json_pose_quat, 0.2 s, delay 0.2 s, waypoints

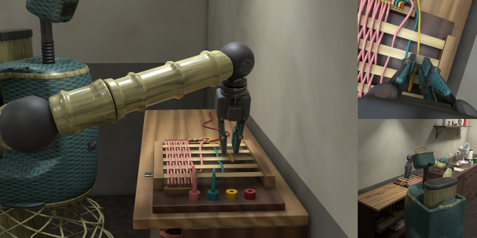R 725 -234 73, -9 26 -96, 95 32 0, 18. Base. Camera 925 -1334 432, -28 92 -26, 96 29 0
{"arm": {"position": [0.725, -0.234, 0.073], "rotation": [0.113, -0.576, -0.806, -0.080], "gripper": 0.018}, "base": [0.000, 0.000, 0.000]}

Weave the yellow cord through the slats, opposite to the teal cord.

{"arm": {"position": [0.724, -0.230, 0.063], "rotation": [0.112, -0.577, -0.805, -0.080]}, "base": [0.000, 0.000, -0.001]}
